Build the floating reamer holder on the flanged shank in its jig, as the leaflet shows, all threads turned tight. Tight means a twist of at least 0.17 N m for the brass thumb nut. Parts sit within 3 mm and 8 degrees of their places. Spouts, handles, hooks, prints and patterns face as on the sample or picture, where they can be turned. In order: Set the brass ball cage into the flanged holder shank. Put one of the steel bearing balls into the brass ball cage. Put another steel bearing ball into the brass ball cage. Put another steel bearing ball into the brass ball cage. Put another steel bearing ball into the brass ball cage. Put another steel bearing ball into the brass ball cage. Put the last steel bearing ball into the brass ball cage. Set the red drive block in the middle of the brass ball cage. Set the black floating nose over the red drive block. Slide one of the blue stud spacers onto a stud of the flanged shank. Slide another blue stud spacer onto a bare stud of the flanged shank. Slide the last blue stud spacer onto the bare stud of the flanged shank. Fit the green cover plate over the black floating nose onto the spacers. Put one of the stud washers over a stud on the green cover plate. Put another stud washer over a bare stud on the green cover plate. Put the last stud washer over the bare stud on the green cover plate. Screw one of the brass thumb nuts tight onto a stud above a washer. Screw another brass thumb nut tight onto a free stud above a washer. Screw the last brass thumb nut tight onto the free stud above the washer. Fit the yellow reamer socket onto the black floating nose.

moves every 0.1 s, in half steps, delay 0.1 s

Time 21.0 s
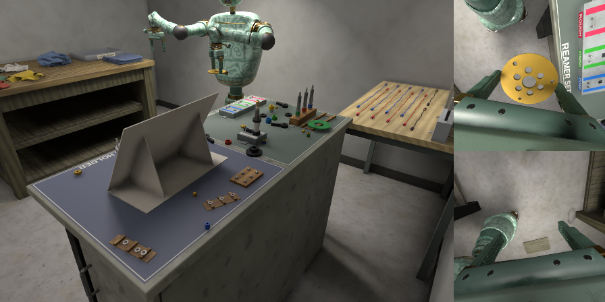C528 R369592822500600501418499558110e423554771 L480601700500600500539500408107e554558692

B506450505
B505457505
B504464504
B503472502
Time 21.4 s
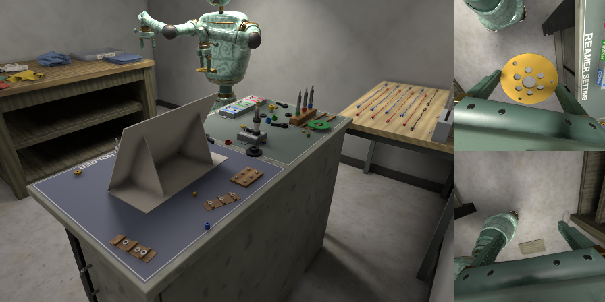C528 R349592831500600501418500557110e401554782 L462601711500600500540500408107e534558705

B502480501
B501490501
hold
B501500500
